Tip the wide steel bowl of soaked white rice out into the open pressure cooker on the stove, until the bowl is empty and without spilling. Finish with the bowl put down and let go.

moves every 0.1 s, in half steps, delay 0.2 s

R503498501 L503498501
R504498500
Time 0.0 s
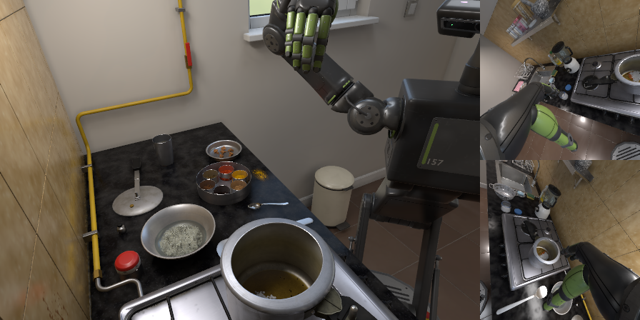C533 R535535389501600499467499406096t515488623i521606624m504606625r487607622l472604602e528539465 L603526338499600500533501594096t515512623i521394624m504394625r487393622l472396602e680514360

R506502498501500497500
R509508496502500492500
R512514497503502486500e499502503
R517518496507502481500e502500503
R524522496508502476500e501502502
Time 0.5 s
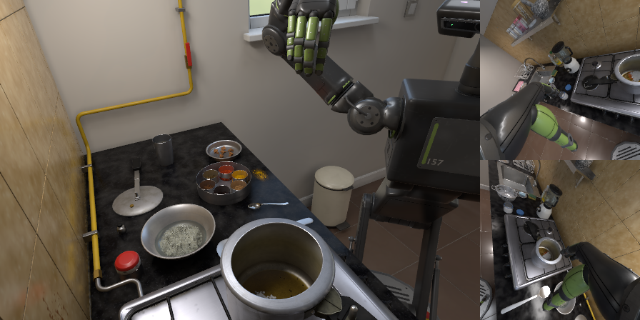C533 R536536388505600500467502406096t515488623i521606624m504606625r487607622l472604602e528539465 L603526339499600500533501594096t515512623i521394624m504394625r487393622l472396602e680514360

R527526494509504470500e499504503
R531526497510506465500e498504504
R534528497513508458500e496506505
R537528498515510452500e497508507
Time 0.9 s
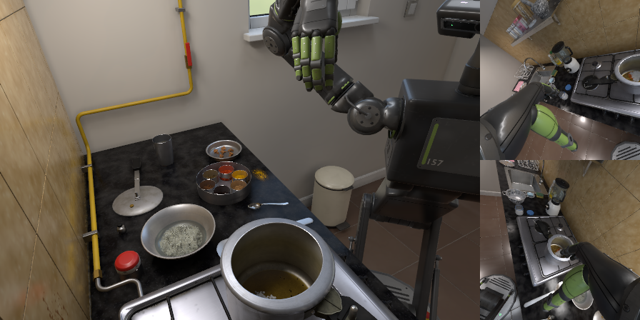C533 R542542388525597506466515407096t515488623i521606624m504606625r487607622l472604602e528539466 L603526339499600500533500594096t515512623i521394624m504394625r487393622l472396602e680514360

R542524499517512446500e499508506 L503500498
R545520500520514442500e499508506
R544512498524516437500e497508507
R543504496528520432500e497508507
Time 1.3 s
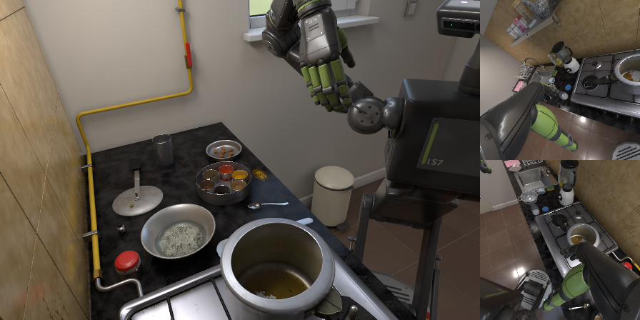C533 R551547388560579514469539413096t515488623i521606624m504606625r487607622l472604602e528540467 L603527338500600500533500594096t515512623i521394624m504394625r487393622l472396602e680514360

R537496495530522428500e497510507
R529486493534524423500e497512509
R518476488538526418500e497512509
R508468483540526415500e497512509
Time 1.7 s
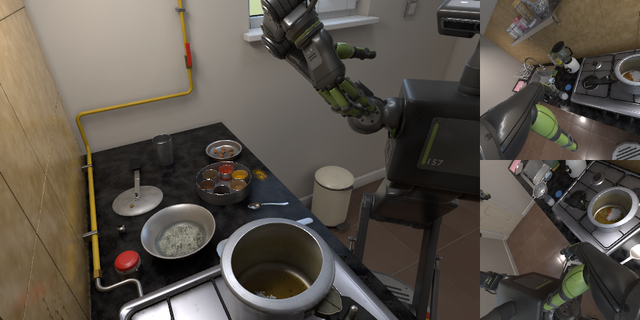C533 R560546387593533513486568428096t515488623i521606624m504606625r487607622l472604602e527542469 L603527338499600500533500594096t515512623i521394624m504394625r487393622l472396602e680514360

R491464479542526411500e498514511
R471462474547526407500e498514511
R452464469548524405500e498514511
R433472467549524402500e499514513 L503498501
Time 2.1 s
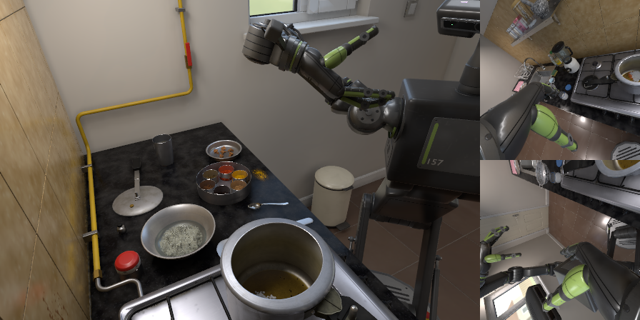C533 R560537382594466493527584452096t515488623i521606624m504606625r487607622l472604602e527545471 L603527338499600500533500594096t515512623i521394624m504394625r487393622l472396602e680514360

R413484466548522397500e499514513
R398498468547518396500e500514512
R384516472543516394500e500516512
R374536479540516393500
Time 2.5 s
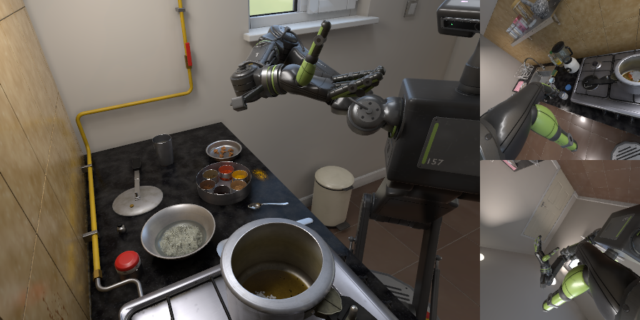C533 R540531373542420458577556470096t515488623i521606624m504606625r487607622l472604602e526548473 L603526338499600500533500594096t515512623i521394624m504394625r487393622l472396602e680514360

R371556488535514392500
R372576497529514391500
R378596507525512391500
R390610518520512394500e501514513
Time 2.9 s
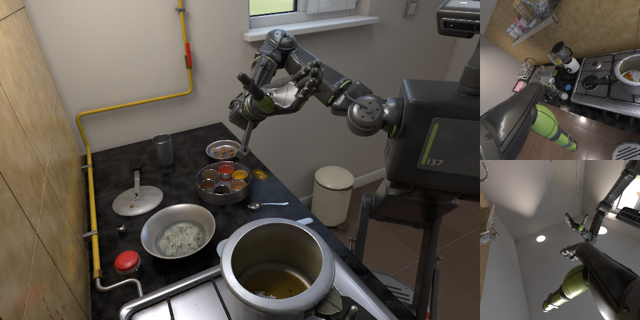C533 R509542369470431435594490468096t515488623i521606624m504606625r487607622l472604602e527551476 L603526338499600500533500594096t515512623i521394624m504394625r487393622l472396602e680515360

R403622530515516395500e503516515
R418630539510518401500e501514513
R436632544506518406500e502512511
R453632549502520411500e504510509
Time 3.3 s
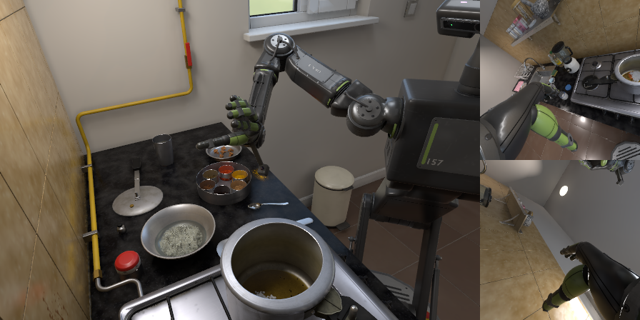C533 R483570375426484434555430454096t515488623i521606624m504606625r487607622l472604602e527554478 L603526338500600500533500594096t515512623i521394624m504394625r487393622l472396602e680514360

R468628554499522417500e503510508
R481622555496522424500e502508511
R493612555495522429500e503508508
R503602553495522437500e503506508
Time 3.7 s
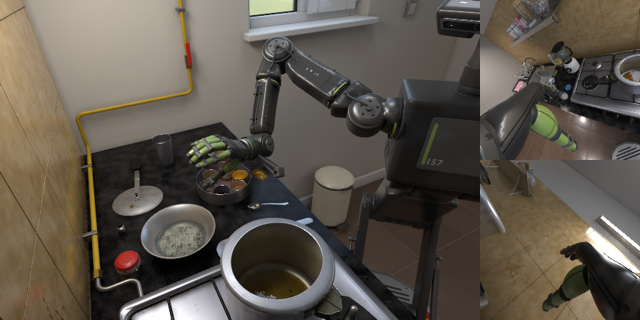C533 R473601387424535446494413451096t515488623i521606624m504606625r487607622l472604602e527557480 L603526338499600500533500594096t515512623i521394624m504394625r487393622l472396602e680515360

R511590550496522446500e502504503
R517578544497522452500e502504503
R517564537497520459500e502506503
R516550532495516467500e502504503
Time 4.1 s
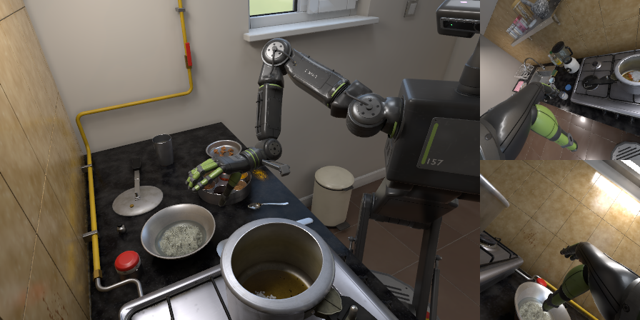C533 R474625399439565455448424461096t515488623i521606624m504606625r487607622l472604602e527558482 L603526339499600500533501594096t515512623i521394624m504394625r487393622l472396602e680514360

R514540525498512475500e502502506
R511526517498508482500
R508514509499506491500
R505506504
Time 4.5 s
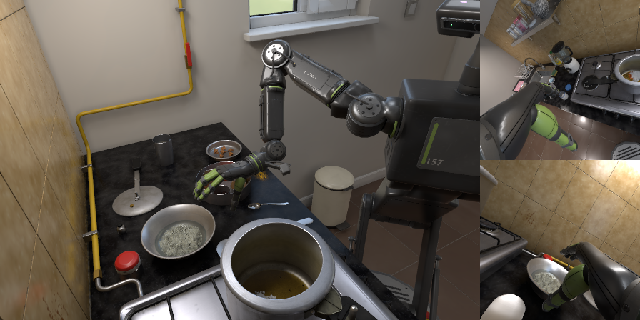C533 R477635406450576459429437470096t515488623i521606624m504606625r487607622l472604602e528559483 L603526339500600500533501594096t515512623i521394624m504394625r487393622l472396602e680514360

R503500501502500499500
hold
hold
hold
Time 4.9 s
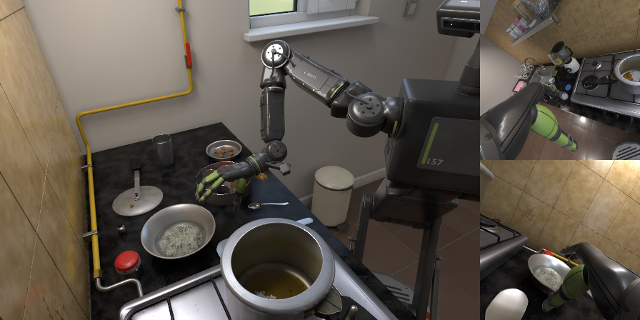C533 R478638407452578460425440472096t515488623i521606624m504606625r487607622l472604602e528560483 L603526339500600500533501594096t515512623i521394624m504394625r487393622l472396602e680514360

hold
R503496498
hold
R503496498
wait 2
R500500500t500503501i500497501m500496500r500496500l500498501
R499504503t500512501i500488501m500488500r500488500l500491505
R498508504m500488500r500488500
